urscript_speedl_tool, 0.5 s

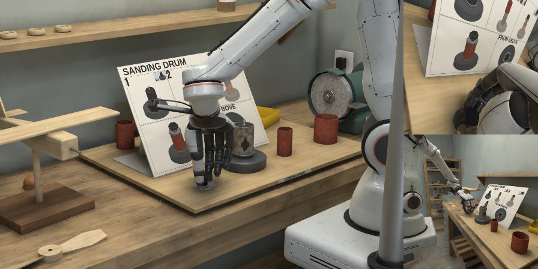R -3 600 1536, 0 100 0, 11 0 99, 32, tips 21 41 176, 30 93 178, 5 96 178, -18 91 172, -39 94 155. Base. Camera 660, 0 31 95, 100 0 0

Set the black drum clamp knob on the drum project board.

speedl(in_tool([0.001, -0.001, 0.002, 0.00, 0.00, 0.00]), a=5)
rq_move(221)
set_thumb([-0.002, -0.035, 0.010])
set_index([0.002, 0.016, 0.003])
set_middle([-0.002, 0.017, 0.007])
set_ring([0.000, 0.000, 0.000])
set_little([0.000, 0.000, 0.000])
set_base([0.000, 0.000, 0.000])
